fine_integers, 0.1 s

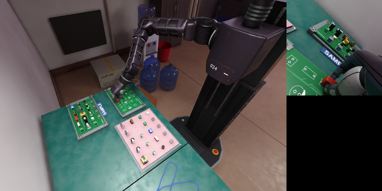R 498 -314 23, 10 0 -99, 99 -2 10, 1, tips 13 30 105, 13 50 105, 5 38 53, -9 35 47, -18 35 43. Base. Camera 682 225 640, -39 -57 -73, -83 56 1
49751,-31388,2345,21956,21426,1076,106,1300,3049,10482,1347,5032,10523,550,3798,5302,-873,3495,4692,-1822,3476,4288,0,0,0

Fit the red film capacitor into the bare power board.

49671,-31406,2032,21955,21426,1069,0,1363,4212,10065,1505,3948,10149,548,3799,5291,-892,3513,4674,-1784,3477,4277,-12,8,1
